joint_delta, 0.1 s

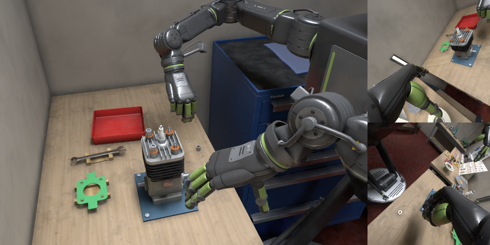R joints 96 82 -104 110 121 -68 -70, 354 -316 154, 0 -4 -100, 0 100 -4, 3, tips 16 35 124, 24 55 126, 6 52 125, -10 43 56, -22 42 51. L joints 101 50 -87 118 83 -65 33, 452 111 276, 0 0 -100, -78 62 0, 96, tips 15 12 123, 21 -106 124, 4 -106 125, -13 -107 122, -28 -104 102. Torso joints 432. Base. Camera 667 438 706, -31 -76 -57, -93 38 0

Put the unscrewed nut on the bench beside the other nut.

R432520473500476578455497t499510497i498494498m500496498r500500500l501499500 L499499500498500500499500 B500500500
